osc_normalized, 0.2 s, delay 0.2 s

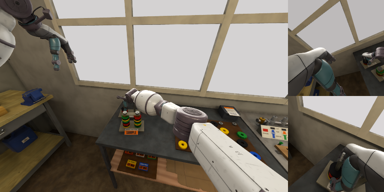R 908 265 65, -6 29 -96, 98 20 0, 40, tips 22 16 146, 22 99 147, 9 54 92. L 669 461 530, 0 0 -100, -99 -17 0, 119, tips 22 14 152, 30 -130 154, 6 -130 154. Base. Camera 172 9 662, 85 9 -52, 10 -99 0

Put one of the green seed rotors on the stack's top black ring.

[0.000, 0.000, 0.083, 0.000, 0.000, 0.000, 0.31, 0.000, 0.000, 0.000, 0.000, 0.000, 0.000, 0.000, 0.000, 0.000, 0.000, 0.000, 0.000, 0.000, 0.000, 0.000, -1.00, 0.000, 0.000, 0.000, 0.000, 0.000, 0.000, 0.000, 0.000, 0.000, 0.000, 0.000, 0.000]
